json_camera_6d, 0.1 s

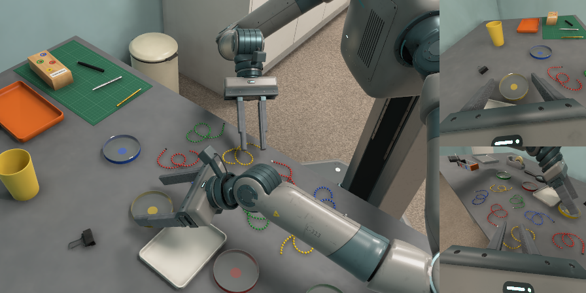R 82 -3 1027, 5 99 -14, -100 4 -8, 36. L -139 112 899, -79 15 59, 35 -67 65, 104. Camera 780, 4 -69 -73
{"right": {"position": [0.082, -0.003, 1.027], "rotation": [0.077, -0.139, -0.987, -0.996, 0.036, -0.083], "gripper": 0.036}, "left": {"position": [-0.139, 0.112, 0.899], "rotation": [-0.495, -0.723, -0.482, 0.351, -0.674, 0.650], "gripper": 0.104}}

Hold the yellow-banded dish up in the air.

{"right": {"position": [0.081, 0.014, 1.038], "rotation": [0.083, -0.141, -0.987, -0.996, 0.031, -0.088], "gripper": 0.031}, "left": {"position": [-0.144, 0.124, 0.913], "rotation": [-0.494, -0.723, -0.483, 0.349, -0.674, 0.651], "gripper": 0.103}}
